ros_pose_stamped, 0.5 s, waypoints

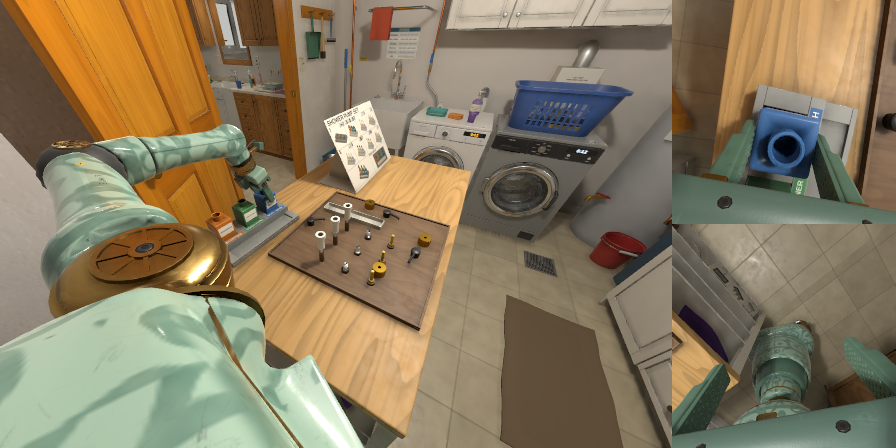R 432 -115 260, 0 0 -100, 0 -100 0, 110. L 301 729 92, 31 13 -94, 35 -94 -1, 52. Base. Head 55 39. Camera 129 71 489, 45 63 -63, 82 -57 0
right_pose: {position: {x: 0.4322, y: -0.1146, z: 0.2603}, orientation: {x: 1.000, y: 0.000, z: 0.000, w: 0.001}}
right_gripper: {position: 0.1100}
left_pose: {position: {x: 0.3009, y: 0.7293, z: 0.0922}, orientation: {x: -0.969, y: -0.176, z: -0.169, w: 0.035}}
left_gripper: {position: 0.0517}
base: {forward: 0.0000, left: 0.0000, turn_left: 0.000}
head: {pan: 0.959, tilt: 0.683}

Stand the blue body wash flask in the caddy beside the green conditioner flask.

right_pose: {position: {x: 0.4322, y: -0.1148, z: 0.2603}, orientation: {x: 1.000, y: 0.000, z: 0.001, w: 0.001}}
left_pose: {position: {x: 0.3006, y: 0.7301, z: 0.0907}, orientation: {x: -0.969, y: -0.176, z: -0.168, w: 0.035}}
left_gripper: {position: 0.0667}
base: {forward: 0.0000, left: 0.0001, turn_left: 0.000}
